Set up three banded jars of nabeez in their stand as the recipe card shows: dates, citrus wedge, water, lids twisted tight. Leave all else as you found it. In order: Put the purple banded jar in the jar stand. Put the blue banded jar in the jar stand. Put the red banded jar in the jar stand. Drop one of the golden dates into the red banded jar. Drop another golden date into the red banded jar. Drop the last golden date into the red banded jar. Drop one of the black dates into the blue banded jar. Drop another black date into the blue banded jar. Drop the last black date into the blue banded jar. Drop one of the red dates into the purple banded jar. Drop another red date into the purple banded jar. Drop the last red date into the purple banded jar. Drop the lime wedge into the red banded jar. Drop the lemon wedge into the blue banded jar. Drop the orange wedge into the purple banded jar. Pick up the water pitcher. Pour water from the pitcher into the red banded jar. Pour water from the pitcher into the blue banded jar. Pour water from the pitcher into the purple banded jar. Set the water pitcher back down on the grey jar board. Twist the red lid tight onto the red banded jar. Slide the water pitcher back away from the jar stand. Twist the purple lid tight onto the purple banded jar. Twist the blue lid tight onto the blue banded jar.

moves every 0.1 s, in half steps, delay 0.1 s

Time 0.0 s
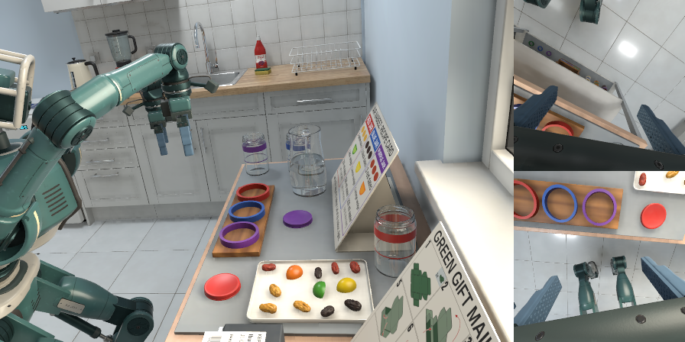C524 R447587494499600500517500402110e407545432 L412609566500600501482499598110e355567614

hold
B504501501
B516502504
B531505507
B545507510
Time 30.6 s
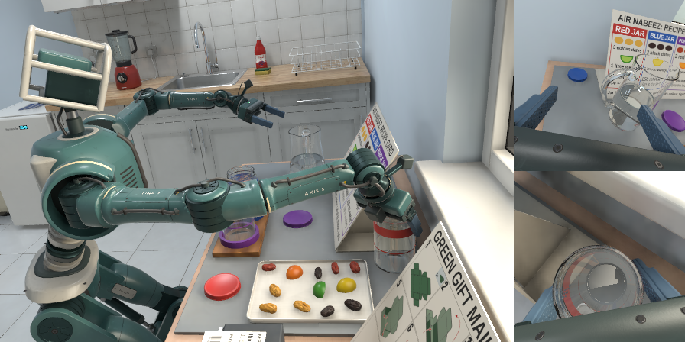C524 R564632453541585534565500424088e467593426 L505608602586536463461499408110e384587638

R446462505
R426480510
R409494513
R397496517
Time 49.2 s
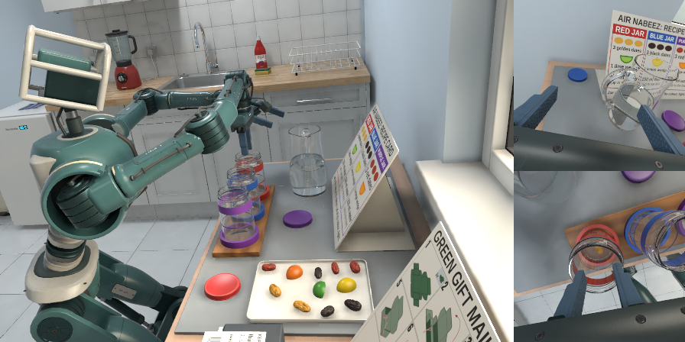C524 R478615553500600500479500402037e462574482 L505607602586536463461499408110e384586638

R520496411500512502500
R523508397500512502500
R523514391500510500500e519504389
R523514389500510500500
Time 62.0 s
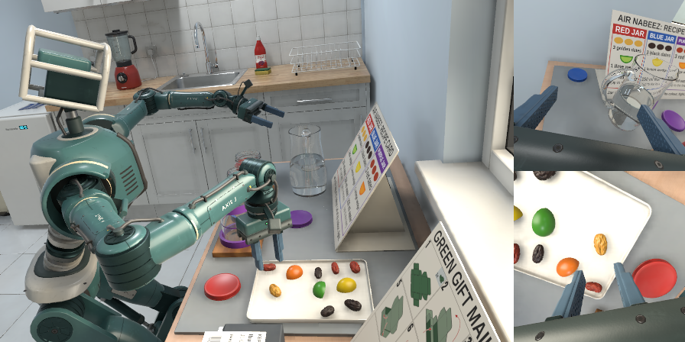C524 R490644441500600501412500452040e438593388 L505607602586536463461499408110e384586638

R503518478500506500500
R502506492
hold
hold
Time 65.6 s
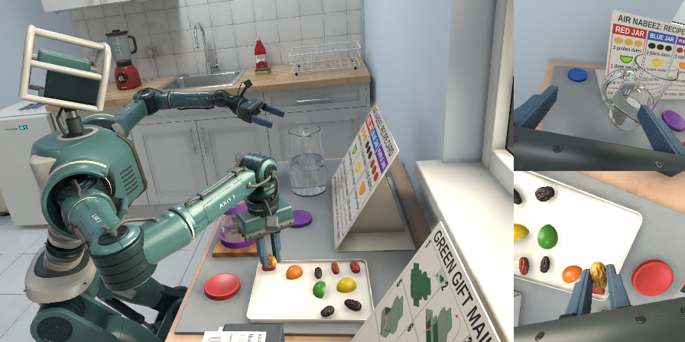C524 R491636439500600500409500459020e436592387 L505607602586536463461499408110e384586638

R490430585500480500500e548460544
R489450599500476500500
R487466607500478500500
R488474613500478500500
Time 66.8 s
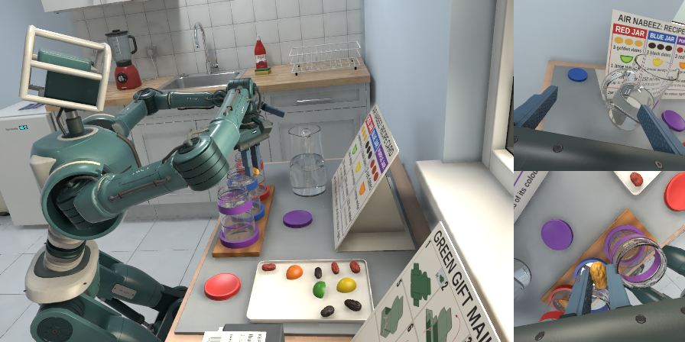C524 R484612505500600499436499423020e465574432 L505607602586536463461499408110e384586638

R486478613502478500500
R488478613500478500500
R488478613500478498500
R487482611502478498500
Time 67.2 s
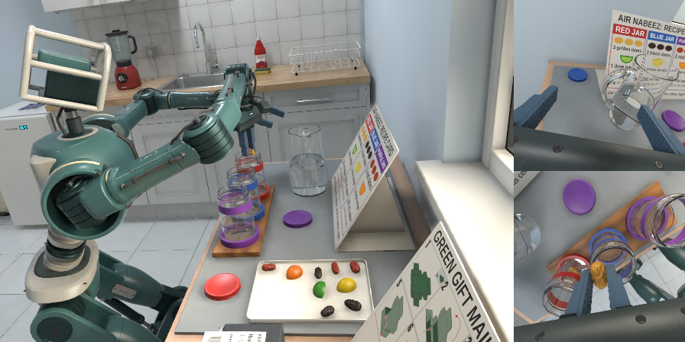C524 R481608529499600499449499414020e467570455 L505607602586536463461499408110e384586638

R487490611502476500500
R489518597500474500500
R492552578500472498500e481522571
R496584548502474498500e500536534
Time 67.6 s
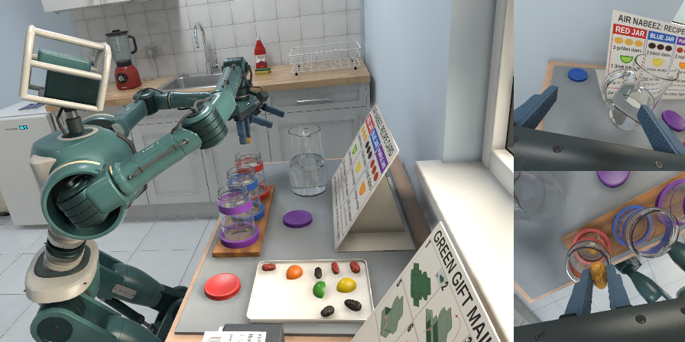C524 R478608551500600499465499406020e462570478 L505607602586536463461499408110e384586638

R499602524502476500500e512550507
R500606506502478500500e520554495
R502596500500482500500e516548491
R500568500500488500500
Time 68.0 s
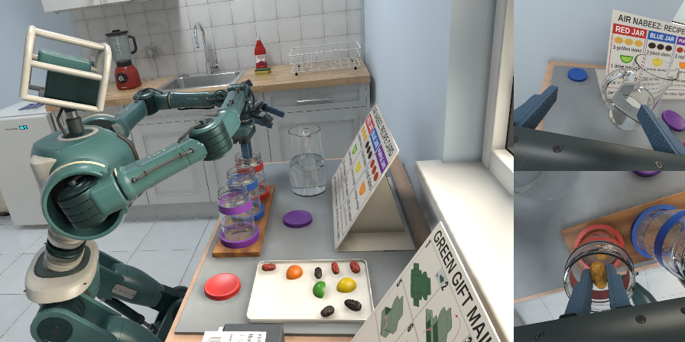C524 R478629555500600500482500402020e463579482 L505607602586536463461499408110e384587638

R500540500500492500500
R500516500
hold
R500500500
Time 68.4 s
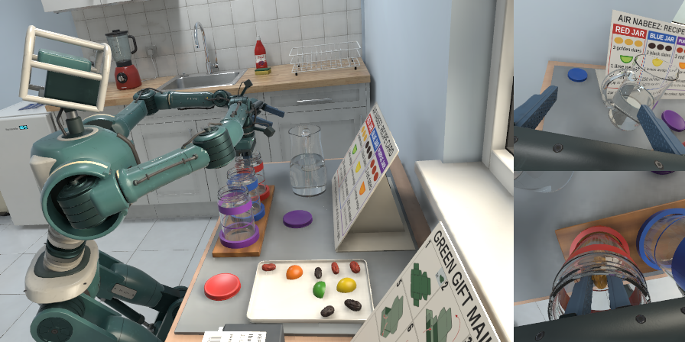C524 R478637555500600500487500401020e465584482 L505607602586536463461499408110e384587638

hold
R500500500500500500510
hold
hold
hold
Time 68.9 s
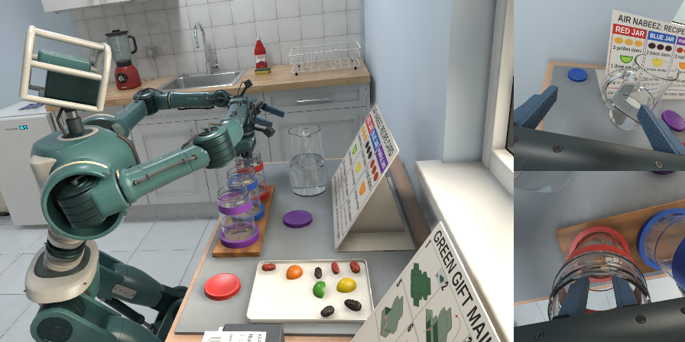C524 R478637555500600500487500401030e465584482 L505607602586536463461499408110e384587638

R500498500
R500482500500502500500
R500460500500504500500
R500432500500506500500
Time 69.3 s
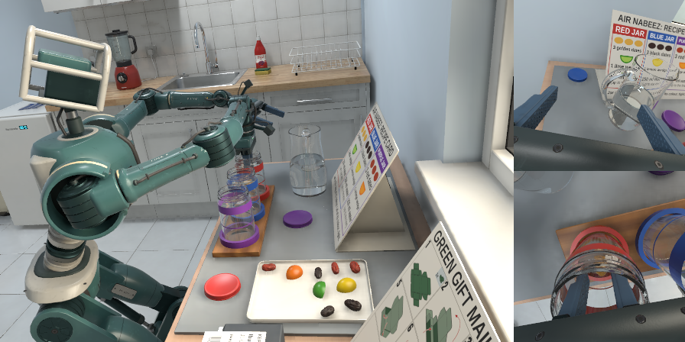C524 R478634555500600500486500401030e464584482 L505607602586536463461499408110e384587638

R500412498500508500504
R504412490500508500500
R509426476500508500500e495460484
R520456451500508500500e508470456
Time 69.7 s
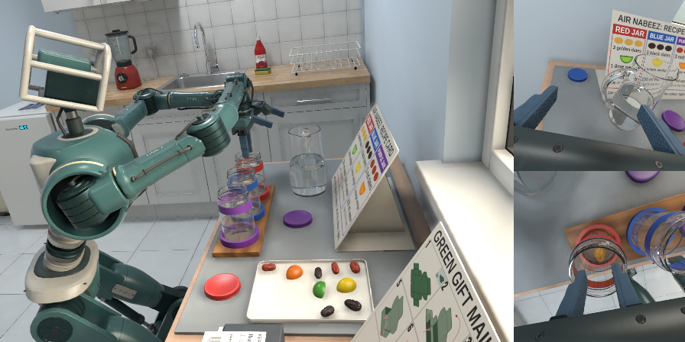C524 R478617554500600500481500402034e462576482 L505607602586536463461499408110e384587638

R528484427500508500500
R536504408500508502500
R541510400500508500500
R541512396500510500500
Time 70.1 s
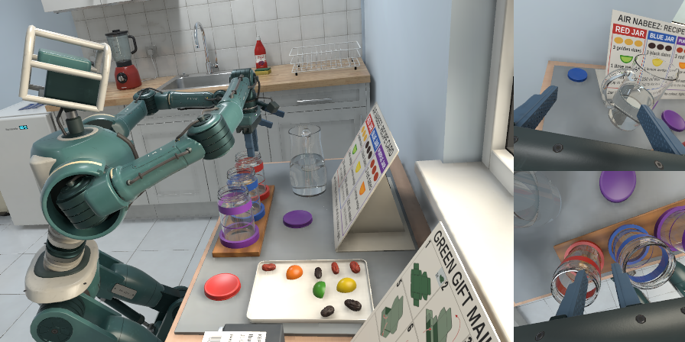C524 R485614538500600500475500403034e466573469 L505607602586536463461499408110e384587638

R541510396500510500500e511508405
R541512396498508500500e504506410
R541512396498508500500e498510412
R539512396500508502500e494514414
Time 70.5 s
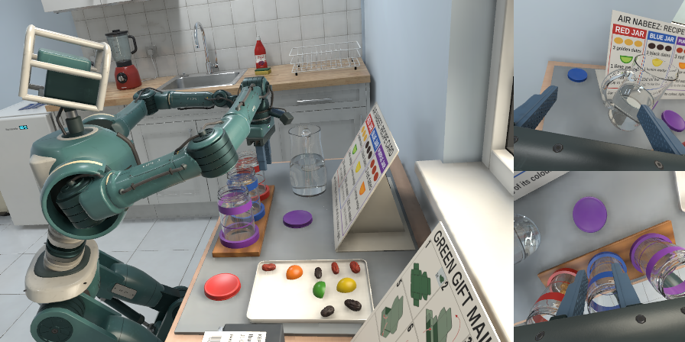C524 R493617516500600500469500405034e468575449 L505607602586536463461499408110e384586638

R541512396500510502500
R541510396498510500500
R541512398498508500500
R541512398500508500500
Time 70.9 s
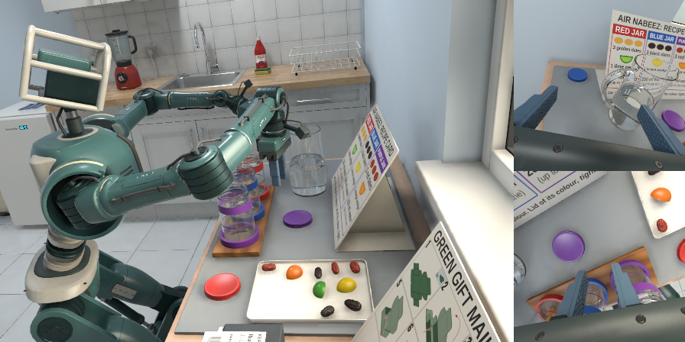C524 R501619494500600500462500407034e467578432 L505607602586536463461499408110e384586638

R541514396500510500500e477508437
R539518398500510500500
R539522400500510500500
R539530400500508500500
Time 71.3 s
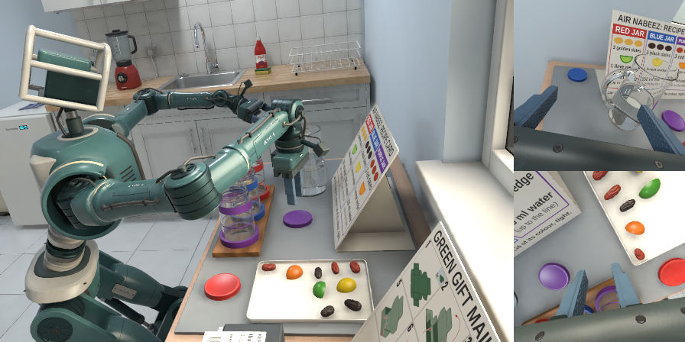C524 R511623470500600501455500411034e461582416 L505607602586536463461499408110e384586638

R539536400498508500500
R537542402498510500500
R537546406500510500500
R538548408500508498500e485516475
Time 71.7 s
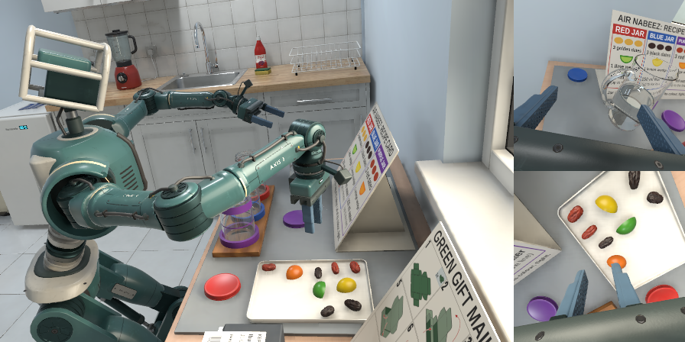C524 R518631451499600500450500413034e458586409 L505607602586536463461499408110e384586638

R538550408500508498500e485514479
R536550408500510498500
R536550410498510500500
R532544420498508500500
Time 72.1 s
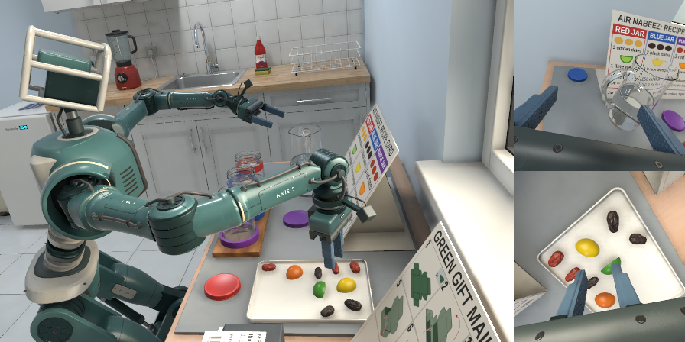C524 R525641432500600501445500417034e455590405 L505607602586536463461499408110e384587638

R525534435500506500500
R516522457
R509512478
R506504492
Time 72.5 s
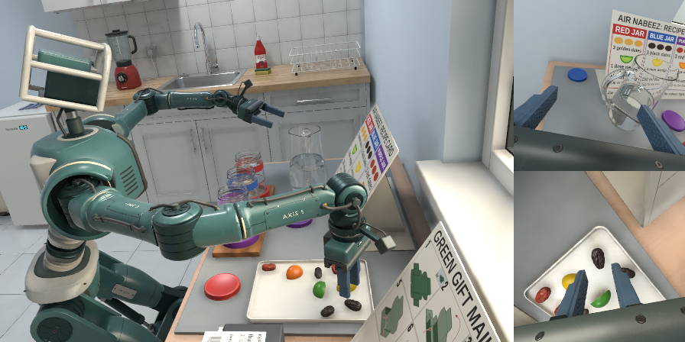C524 R530648420500600501442500419034e456594406 L505607602586536463461499408110e384587638

hold
hold
hold
R500512502500502500500
R500524502
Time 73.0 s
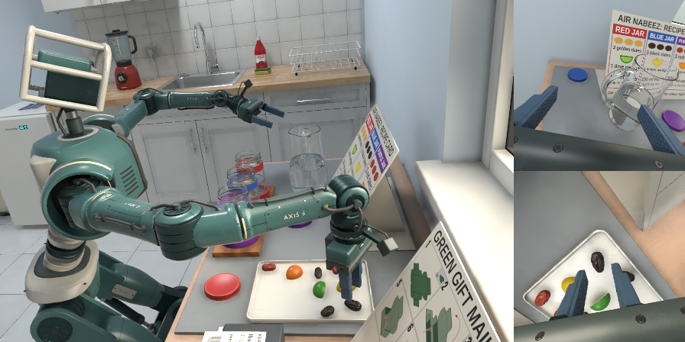C524 R530648419500600500442500419034e456594406 L505607602586536463461499408110e384587638

R500536502500502500500
R502540502498502500500
R500538502498504500500
R500528502
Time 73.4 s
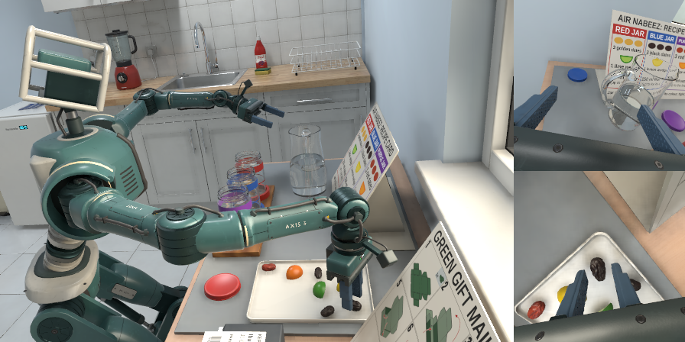C524 R530655419500600499440499420034e457596406 L505607602586536463461499408110e384587638

R500514500
hold
hold
R500500500500500500497
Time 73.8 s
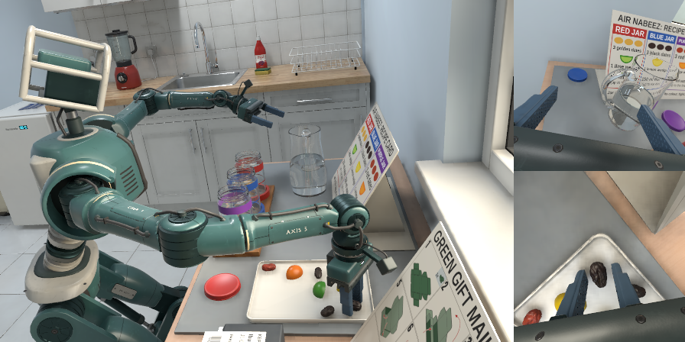C524 R530658419500600499439499421034e457598407 L505607602586536463461499408110e384587638

hold
R500500500500500500497
hold
R500500500500500500497
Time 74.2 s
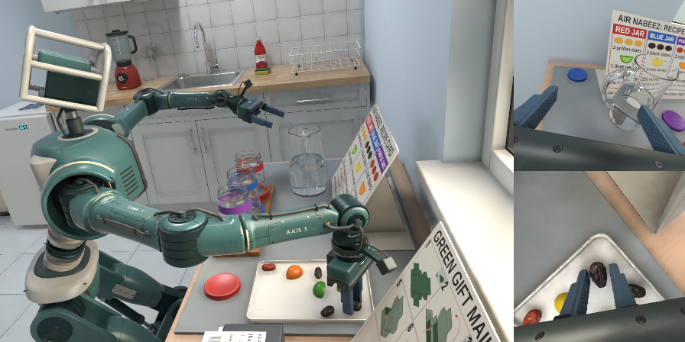C524 R530658419500600499439499421028e457598407 L505607602586536463461499408110e384587638

hold
R500500500500500500497
hold
R500500500500500500497
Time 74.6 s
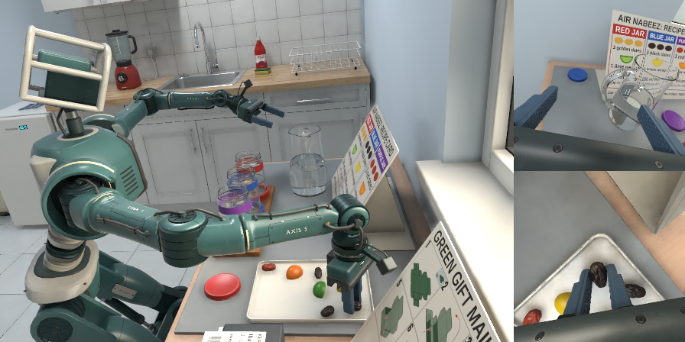C524 R530658419500600499439499421022e457598407 L505607602586536463461499408110e384587638

hold
R500500500500500500497
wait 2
R500480500e500486496
R498456502e498476498
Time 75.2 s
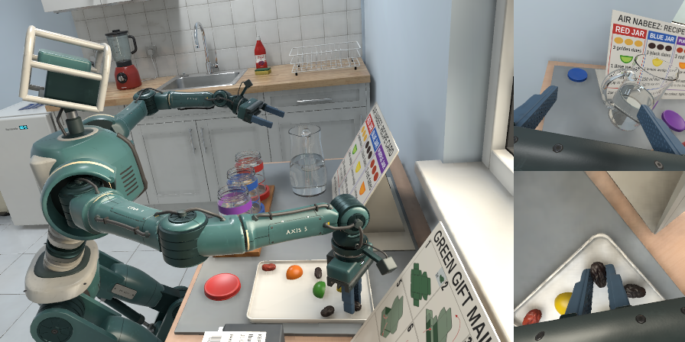C524 R530658419500600499439499421019e457598407 L505607602586536463461499408110e384587638

R493434512e494470494
R483428529500496500500
R471434554500492500500
R458452576500490500500
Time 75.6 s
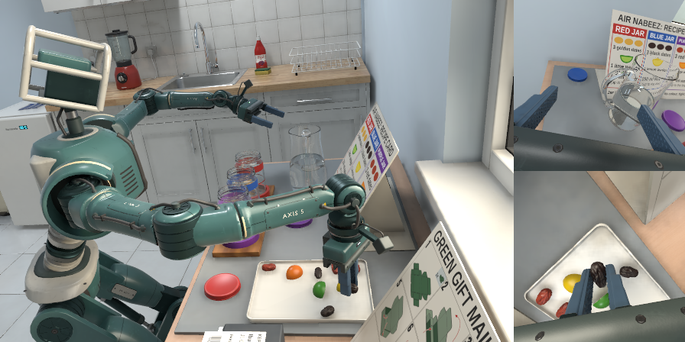C524 R529646423500600500440500420019e456593405 L505608602586536463461499408110e384587638

R451462593500490500500
R447466597500490500500
R445466597502490502500e502482506
R447466597502488502500
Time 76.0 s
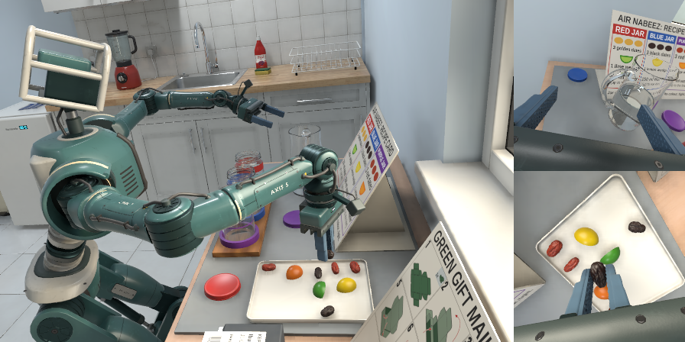C524 R519637441501600499446500416019e454590404 L505607602586536463461499408110e384587638

R447466599500488502500
R447466601500488500500
R447466599502490500500
R447466597502490500500e520476537
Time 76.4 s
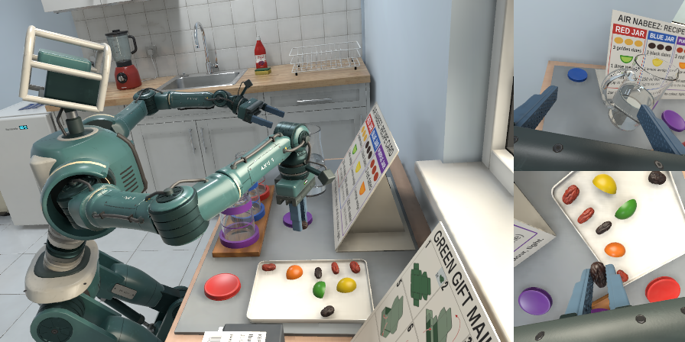C524 R508630461500600499453500412019e457586408 L505607602586536463461499408110e384587638

R447466597500488502500
R445466597500488502500
R447466597500488500500
R447466597500488500500
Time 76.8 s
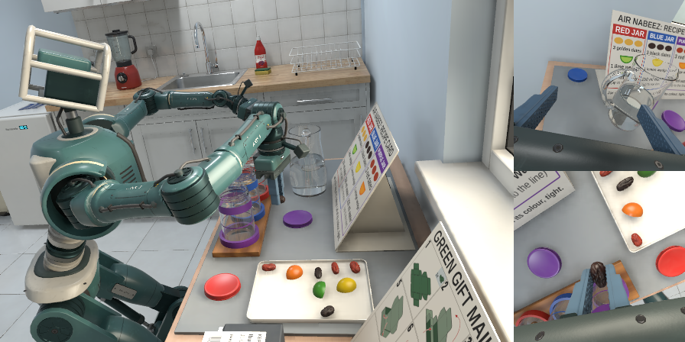C524 R497623482500600500461500408019e461582417 L505607602586536463461499408110e384586638

R447466599502490500500e519470569
R447466599502490500500e516468573
R447466597500488502500e512468580
R447470595500488502500
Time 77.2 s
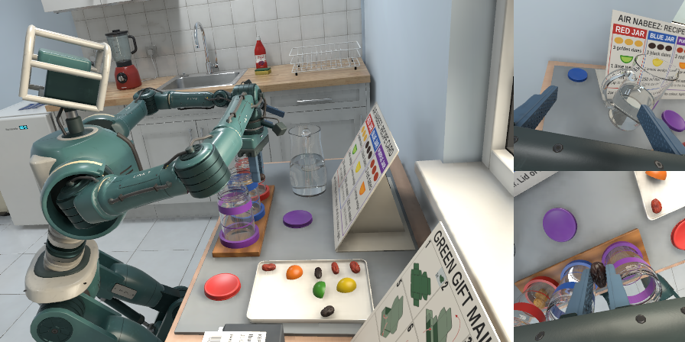C524 R485616502500600500468500405019e466576432 L505607602586536463461499408110e384586638

R452486588500488500500
R458510576502488500500
R473548551502488500500
R487582527502488500500
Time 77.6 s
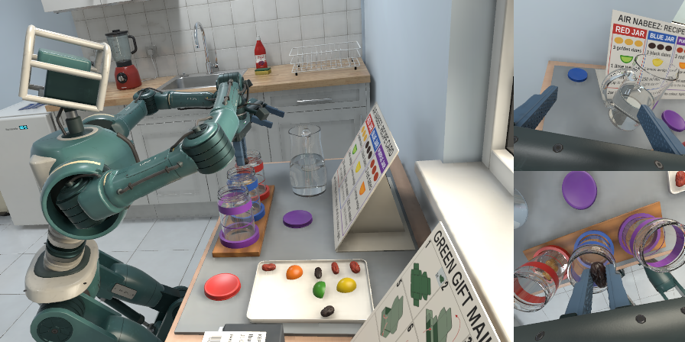C524 R475613521500600500477500403019e467572448 L505607602586536463461499408110e384586638

R496598508500490500500e512544499
R498596502500490500500e510540496
R500570500
R500544500500496500500
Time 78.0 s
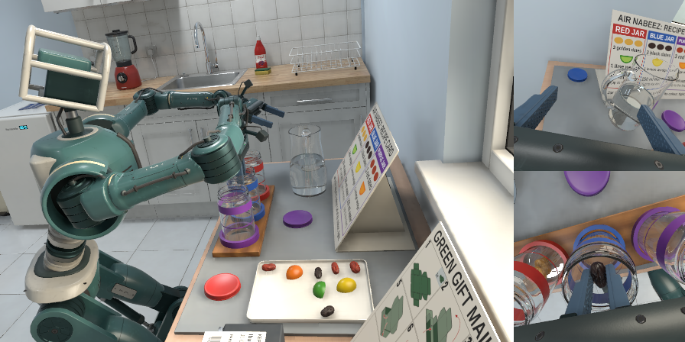C524 R473631524500600500484500401019e470580450 L505607602586536463461499408110e384586638

R502518500
R500506500
hold
hold
R500500500500500500510
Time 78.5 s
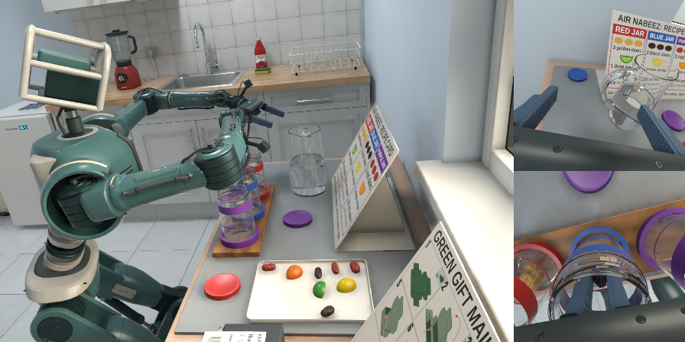C524 R473637524500600500486500401019e470583450 L505607602586536463461499408110e384586638

hold
hold
hold
R500488500500498500500
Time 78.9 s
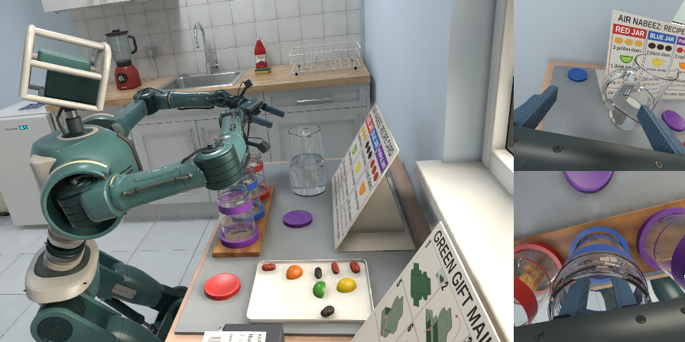C524 R473637524500600500486500401029e470583450 L505607602586536463461499408110e384586638

R500470500500496500500
R500444500502492500500
R500418500500488500500
R504406492500486500506
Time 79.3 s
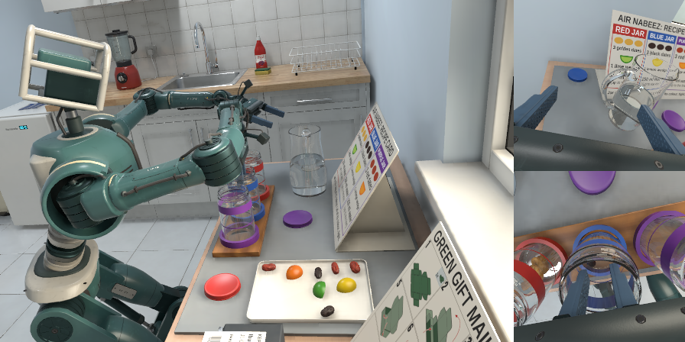C524 R474629524500600500490500400029e470581450 L505607602586536463461499408110e384586638

R505418482500486500500
R516446457500486500500
R529478433500486500500e493496440
R538500410500484502500e490506418
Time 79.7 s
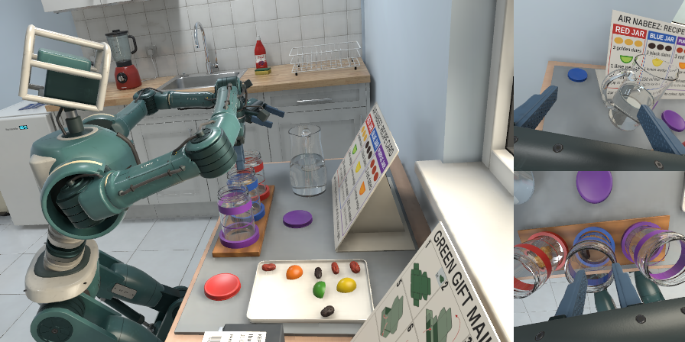C524 R476614518500600500501500400035e468574447 L505607602586536463461499408110e384586638

R541512398500484500500
R543514394498484500500
R545516394498484500500
R545516394498484500500
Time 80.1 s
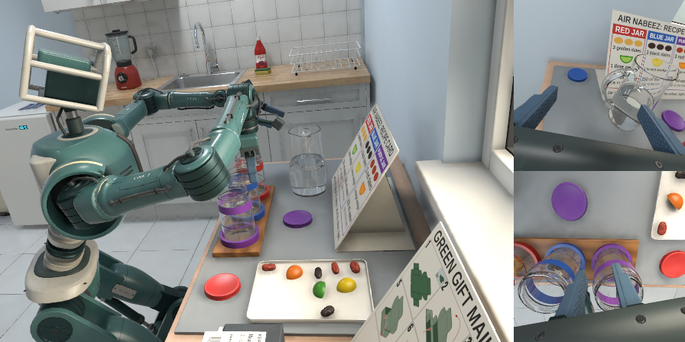C524 R486616494500600501514501401035e464579424 L505607602586536463461499408110e384586638

R545516394500484500500
R543514394500484500500
R543516394500484500500e467516440
R545520396498484500500e465516444
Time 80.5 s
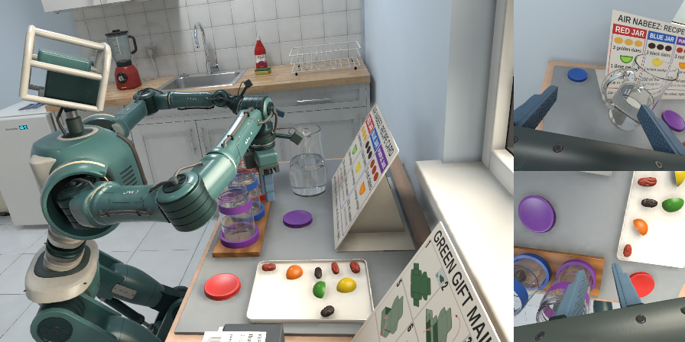C524 R493619475500600501524501403035e459583413 L505607602586536463461499408110e384586638

R545526396498484500500e465516450
R541534398500484500500
R541540402500484500500
R541548404498484498500
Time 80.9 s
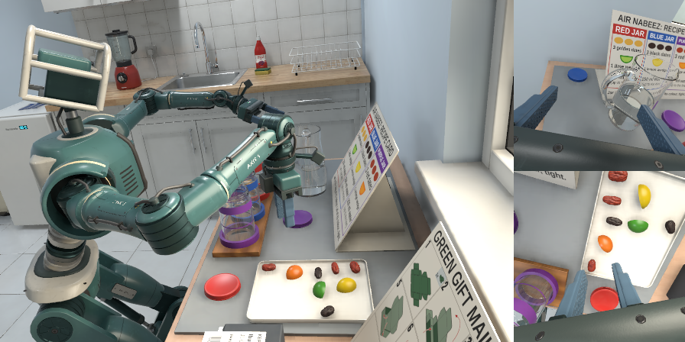C524 R502625453499600501535501406035e452587402 L505607602586536463461499408110e384586638

R539556406498482498500
R538560408500482500500
R538560410500484500500
R536558414500486500500
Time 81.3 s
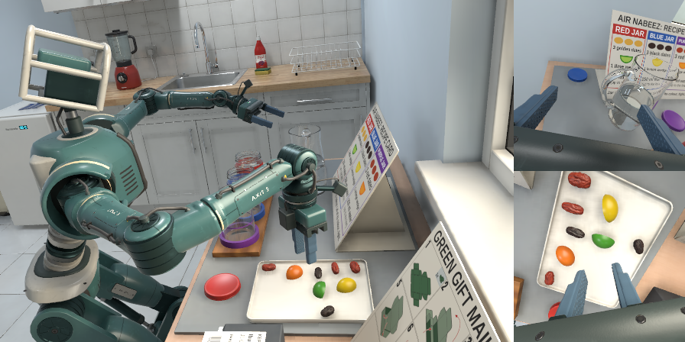C524 R511637433499600501546501411035e447592396 L505607602586536463461499408110e384586638

R530552424500486498500e492508492
R523540441498488498500
R516524463
R507512484500498500500
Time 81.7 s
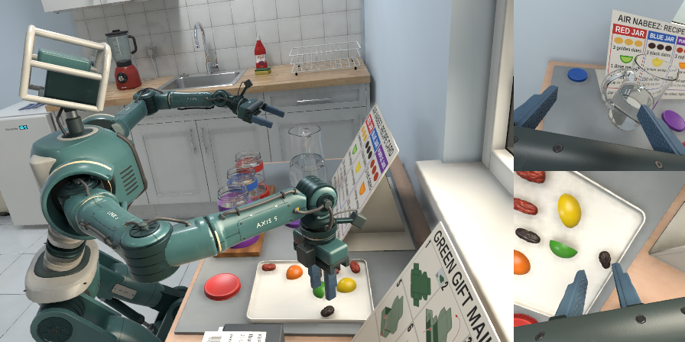C524 R516647418500600500554500416035e445595394 L505607602586536463461499408110e384586638

hold
R500500500
hold
hold
R500516500498502500500
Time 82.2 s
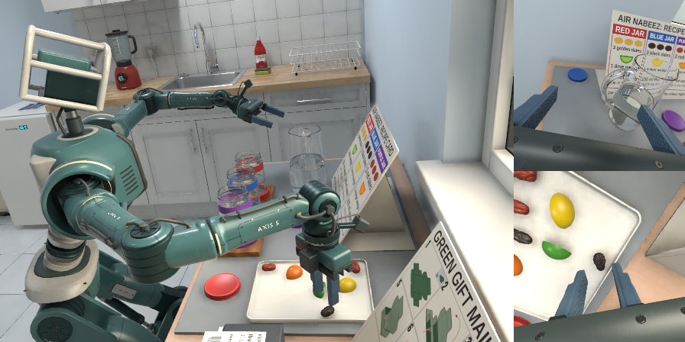C524 R517648417500600501554501416035e445595394 L505607602586536463461499408110e384586638

R500532500498504500500
R500540500500506500500
R500536500500506500497
R498522504
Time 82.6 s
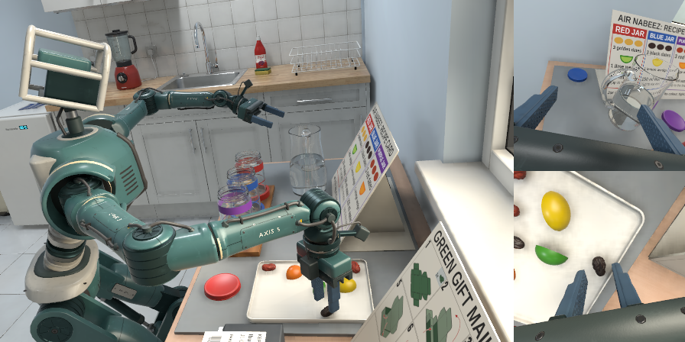C524 R517653417500600500552500415035e446597394 L505607602586536463461499408110e384586638

R496508508500500500497
R495500510
R494500508500500500497
R496504506
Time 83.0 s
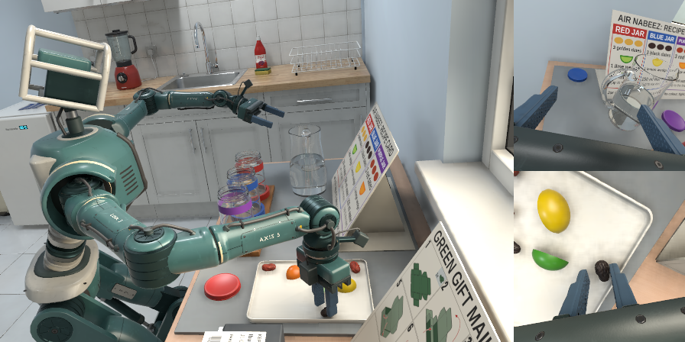C524 R516656418500600500551500414029e445598394 L505607602586536463461499408110e384586638

R498508502
R500510500
R502510498
R500506500
